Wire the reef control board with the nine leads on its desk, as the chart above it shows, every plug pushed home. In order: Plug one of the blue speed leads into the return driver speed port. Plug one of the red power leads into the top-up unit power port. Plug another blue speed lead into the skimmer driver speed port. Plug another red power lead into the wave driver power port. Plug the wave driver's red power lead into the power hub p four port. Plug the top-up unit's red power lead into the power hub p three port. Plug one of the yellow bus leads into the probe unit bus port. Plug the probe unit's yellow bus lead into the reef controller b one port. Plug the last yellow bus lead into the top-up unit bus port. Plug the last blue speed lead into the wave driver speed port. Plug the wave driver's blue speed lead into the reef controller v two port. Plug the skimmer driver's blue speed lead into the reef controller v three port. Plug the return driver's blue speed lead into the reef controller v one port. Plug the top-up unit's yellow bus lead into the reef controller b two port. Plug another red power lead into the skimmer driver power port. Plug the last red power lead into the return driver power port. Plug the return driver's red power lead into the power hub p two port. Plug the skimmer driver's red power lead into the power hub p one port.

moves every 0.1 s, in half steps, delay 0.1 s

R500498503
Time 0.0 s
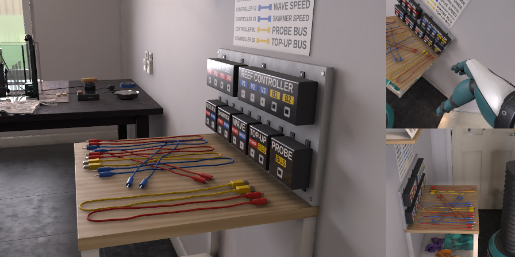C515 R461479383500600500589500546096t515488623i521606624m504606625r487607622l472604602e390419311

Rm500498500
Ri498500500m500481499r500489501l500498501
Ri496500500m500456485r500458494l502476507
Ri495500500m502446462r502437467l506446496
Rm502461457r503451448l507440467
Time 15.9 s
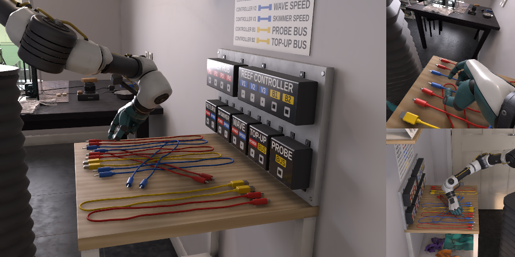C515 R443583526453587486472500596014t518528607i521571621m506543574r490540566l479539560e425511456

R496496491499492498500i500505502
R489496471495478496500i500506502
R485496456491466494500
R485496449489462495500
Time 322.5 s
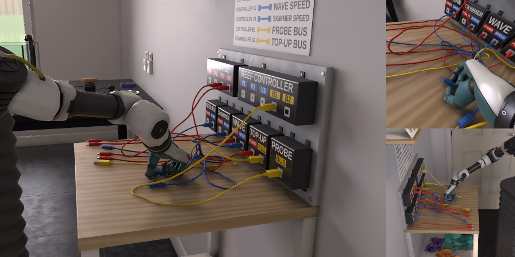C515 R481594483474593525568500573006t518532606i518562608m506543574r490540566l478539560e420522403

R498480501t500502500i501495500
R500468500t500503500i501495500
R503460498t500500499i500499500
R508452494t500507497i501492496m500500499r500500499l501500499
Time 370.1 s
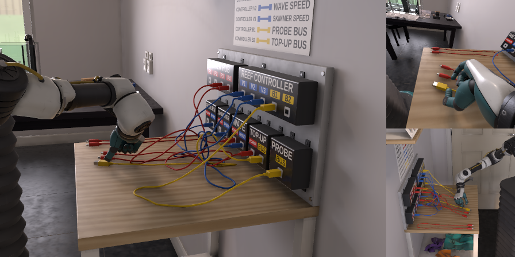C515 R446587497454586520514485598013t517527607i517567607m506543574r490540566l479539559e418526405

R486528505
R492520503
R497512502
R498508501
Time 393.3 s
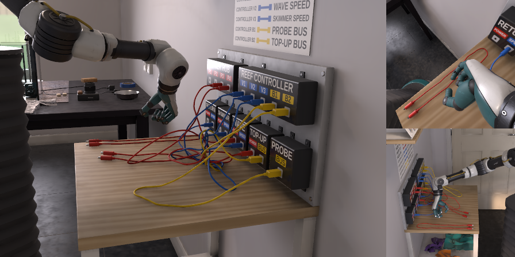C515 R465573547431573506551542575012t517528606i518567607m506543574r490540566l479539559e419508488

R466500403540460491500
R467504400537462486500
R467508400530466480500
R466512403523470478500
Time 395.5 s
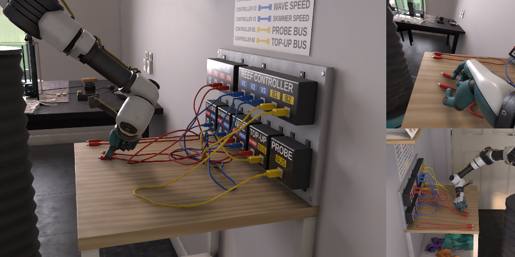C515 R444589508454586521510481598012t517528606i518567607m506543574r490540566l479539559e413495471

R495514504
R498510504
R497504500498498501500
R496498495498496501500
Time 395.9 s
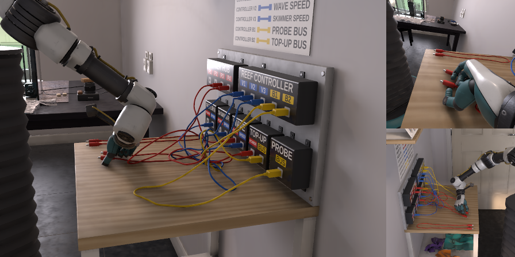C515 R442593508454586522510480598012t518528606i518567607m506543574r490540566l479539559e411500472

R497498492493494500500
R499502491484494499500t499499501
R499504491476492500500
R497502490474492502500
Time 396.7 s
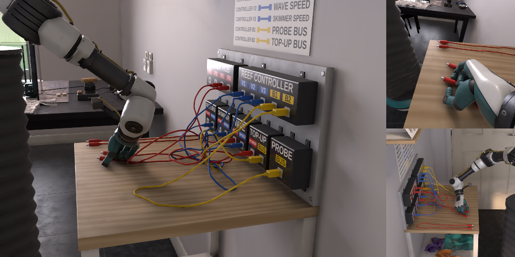C515 R442594505451587502504500600011t518529606i518566607m506543574r490540566l479539559e413497471

hold
hold
Rt499502501i500497500
Rt500504500i500496500
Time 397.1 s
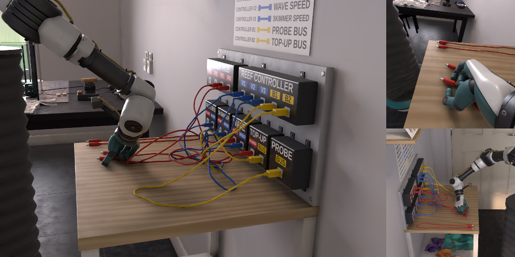C515 R442594505452588502505500600012t518527606i518566607m506543574r490540566l479539559e413496471

Rt500505500i500495500
Ri500495500
Ri500495500
Rt499502500i500495500
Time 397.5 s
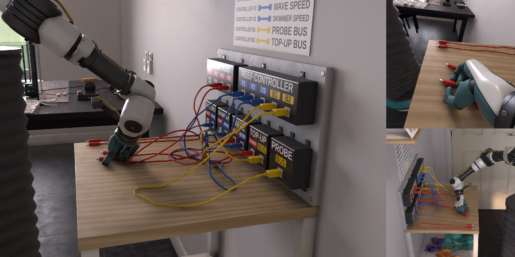C515 R442594505452588502505500600006t518531606i518561607m506543574r490540566l479539559e413496471

Rt499497500i500495500
Rt499500499i500498499
Rt500507497i501493496m500500498r500500498l500500499
Rt501514494i502489493m500500497r500500497l500500497
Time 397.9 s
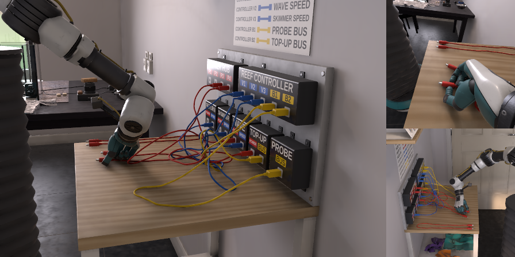C515 R442594505452588503505500600004t518531606i518557608m506543574r490540566l479539559e413496471

Rt501515493i503487492m500500497r500500497l501500497
R500488503t501515493i503487493m500500497r500500497
R498480504m500500497r500500497l501501498
R500468503t500511495i502489495m500500497r500500497l500500498
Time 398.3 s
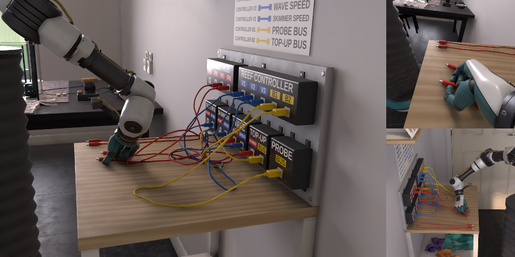C515 R442594505452588503505499600000t518534606i519556607m506543571r490540563l479539556e413496471

R504460502t500507497i501494497m500500497r500500497l500500498
R510450500t500506497m500500497r500500497l500500498
R513442501m500500497l500501498
R508456501m500500497r500501498l500501498
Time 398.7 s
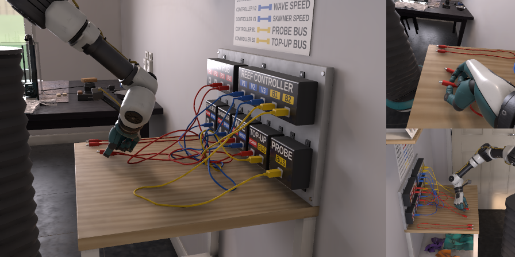C515 R443587505452588503505499600001t518534606i519556608m506543567r490540559l479540554e417486471

R502476503
Rm500501498r500501499l500501499
hold
Rm500501499r499501499l500501499
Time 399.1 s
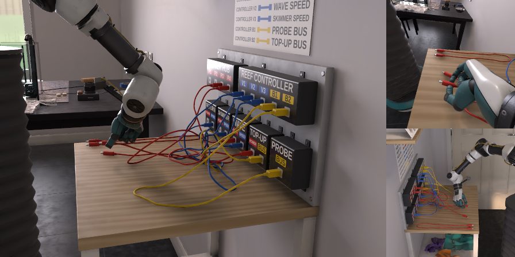C515 R445582505452588503505499600001t518534606i519556608m506544563r490541557l478541552e422479473

hold
hold
R497494502r500502499
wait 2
R513486511492506503500
R531476522485512506500
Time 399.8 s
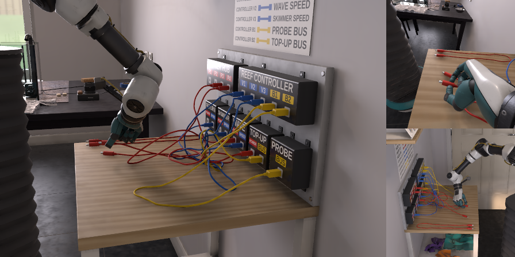C515 R445582505451587503505500600001t518534606i519556608m506545562r490543556l478542551e422479473

R549466533477518509500
R558460539471526511500
R562458541467532512500
R561460540462538513500
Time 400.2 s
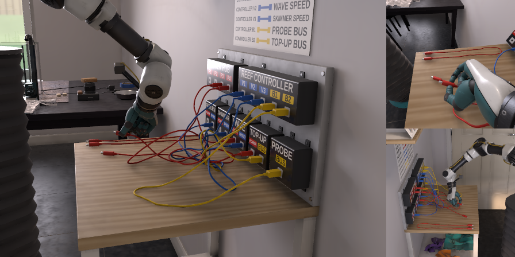C515 R455576511445583496519517597001t518534606i519556608m506545562r490543556l478542551e424477475

R549470536458542511500t500507496i501493496
R536482533454546509500
R524494530455548506500t501509495i502492495
R516504528454550501500t501510494i502490494
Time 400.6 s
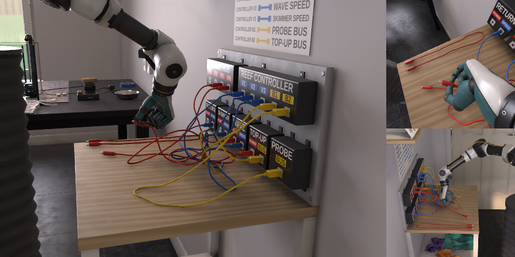C515 R464571517437577490540542582001t518534606i519556608m506545562r490543556l478542551e425479477

R512508526455552496500t501512494i502489494
R510506525455554493500t501513493i503488493
R513502521458558486500t501515492i503487492
R516498518460560482500
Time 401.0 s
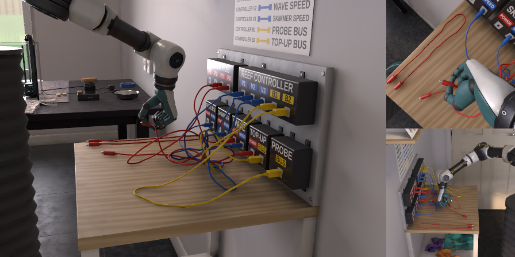C515 R468573523434575491566563541001t518534606i519556607m506545562r490543556l478542551e423484476

R516494515462560476500t501516492i503485492
R514494512467560472500
R511494509471560467500
R509496509476560463500
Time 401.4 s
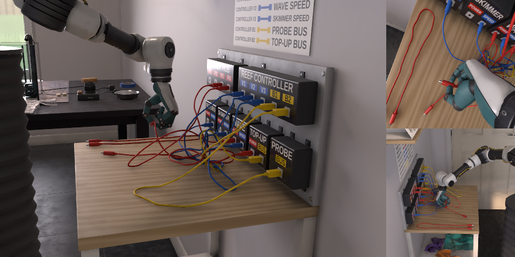C515 R472573526445584497584555494001t518535607i519556608m506545562r490543556l478542551e421490476

R506496508481560460500
R506498508485558456500
R510498510493558453500
R515498511500558453500
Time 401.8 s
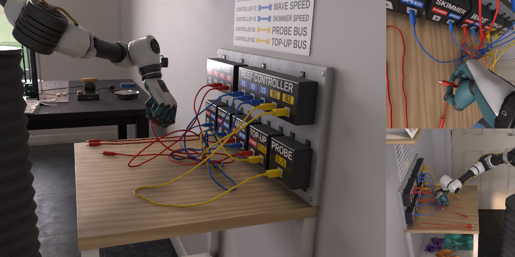C515 R475573528471596503584527453001t518535607i519556608m506545562r490543556l478542551e414503477

R527496510503558453500
R537496510506556454500
R549496513508554457500
R558496515511552460500
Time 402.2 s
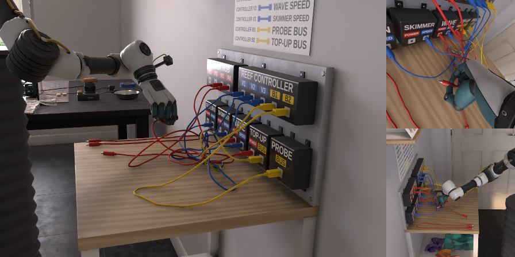C515 R482572530506599511564505423001t518535607i519556608m506545562r490543556l478542551e406519485

R560496518510546463500
R560496518511540467500
R559496519509534471500
R560498521508530474500
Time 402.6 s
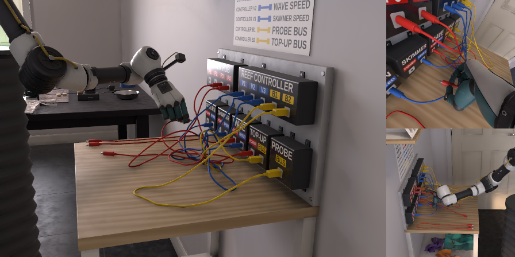C515 R496572533534593513537499407001t518535607i519556608m506545562r490543556l478542551e404529501

R562520524507524480500
R565542524505516486500
R553548521501508492500
R535538517
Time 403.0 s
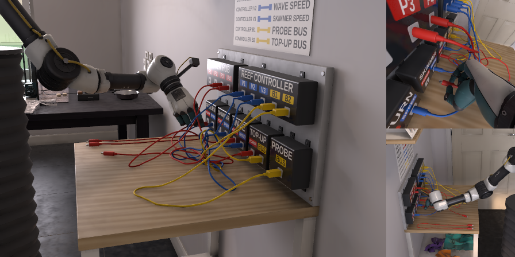C515 R509577538546588510522500403001t518535607i519556608m506545562r490543556l478542551e408531519

R516520508
hold
Rt502514492i503486491
R496498498t501510495i502490494
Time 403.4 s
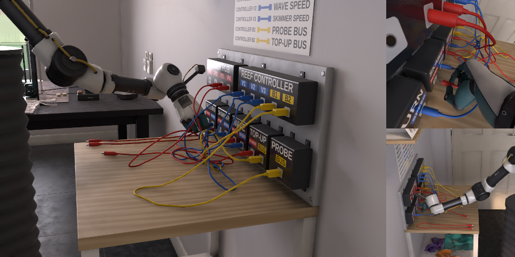C515 R513581539547587510522499402001t518535607i519556608m506545562r490543556l478542551e411530527

Rt500507497i501493496
Rt500507496
hold
hold
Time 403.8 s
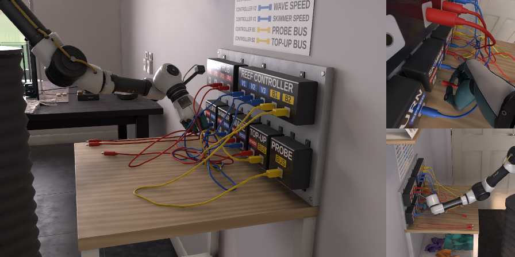C515 R513582539548587510522499402001t518534607i519556608m506545562r490543556l478542551e411530527

hold
hold
R504498499
R510500497503500500500
R513498501
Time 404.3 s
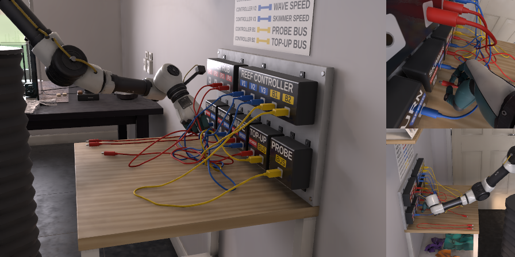C515 R514582539547587510522499402001t518534607i519556608m506545562r490543556l478542551e411530527

R511496502
R505494504
hold
R497492502
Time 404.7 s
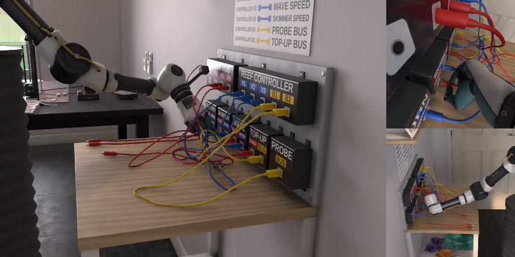C515 R516582539547588511522500402001t518534607i519556608m506545562r490543556l478542551e413528529

R498492501
R498492501
hold
R500492503
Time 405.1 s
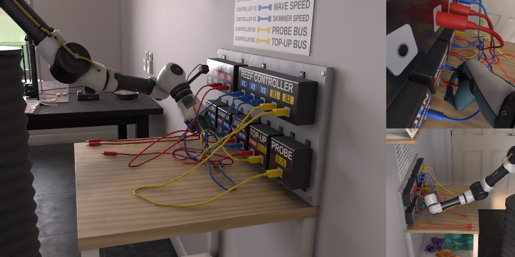C515 R516581540547587511522500402001t518534607i519556608m506545562r490543556l478542551e413528530

R500492503
hold
R501496502t502509496i502491495
R502496503t502511495i502490494
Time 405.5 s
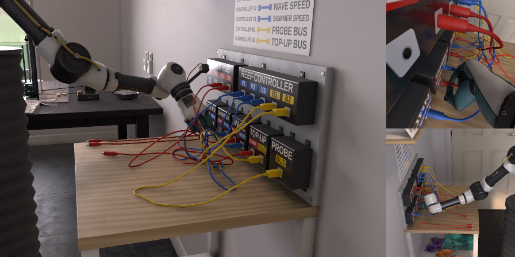C515 R516581540547587511522500402001t518534606i519556608m506545562r490543556l478542551e413528530

R502496503t502512494i503488493
R503496500t502514493i503487492
R503496500t502515492i503486491
Rt502516491i503485490
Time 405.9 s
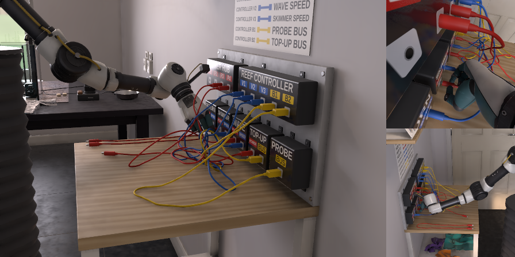C515 R516581540547587511522500402001t518534606i519556608m506545562r490543556l478542551e413527530

hold
hold
R505494504t503519490i503483488
R508494507t505525484i505478482
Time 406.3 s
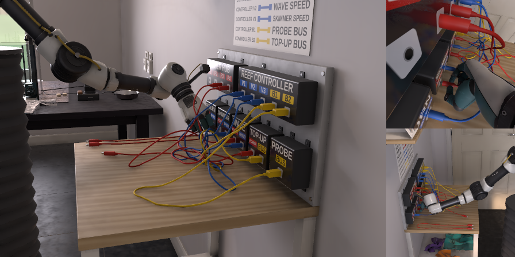C515 R517581540547588511522500402001t517534606i519556608m506545562r490543556l478542551e413527530

R511494509t505526483i505477481
R514494509
R518494507i506476481
R519494509
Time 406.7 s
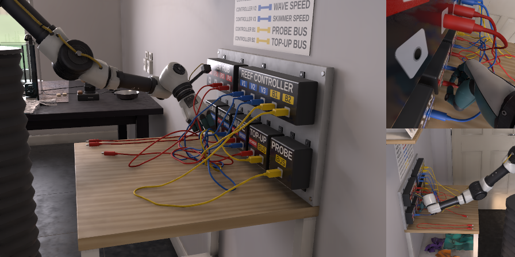C515 R517581540547588511522500402001t517535606i519556608m506545562r490543556l478542551e415526533

hold
Rt505526482i506476482
R504494502
R497496500
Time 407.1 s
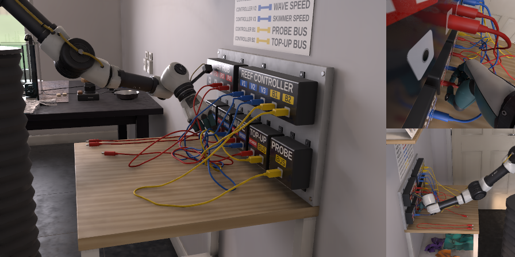C515 R518581541547588511522500402000t517535606i519556608m506545562r490543556l478542551e415525534

R497496500
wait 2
R498496501t503520487i504481487
Rt501507496i502493496
Rt500499500i500501500
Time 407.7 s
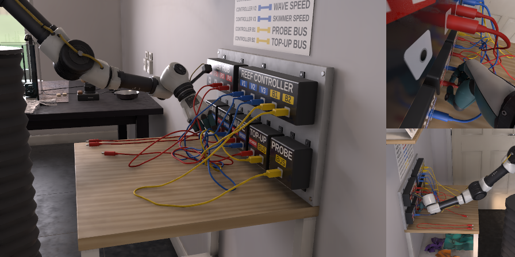C515 R518581540547587511522500402001t517535607i519556608m506545562r490543556l478542551e415526533

Rt500497500i499503500
Rt500495500i499505500
Rt500491501i499510499m500499505r500498504l500498504
Rt500494500i499508499m500499506r500499504l500499503
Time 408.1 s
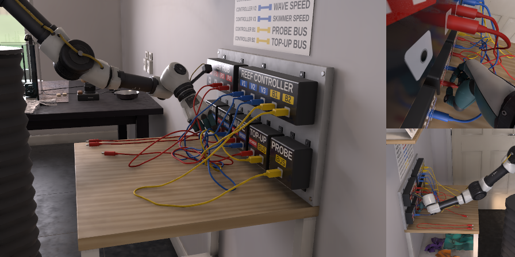C515 R518581540547587511522500402006t517531607i518559608m506545562r490543556l478542551e415526533

Rt500499500i499504500m500500507r500498506l501498506
R494492499m500500506r500499504l501500503
R485476493m500500505r500500503l500500503
R475458489i500499500r500500502l500500502
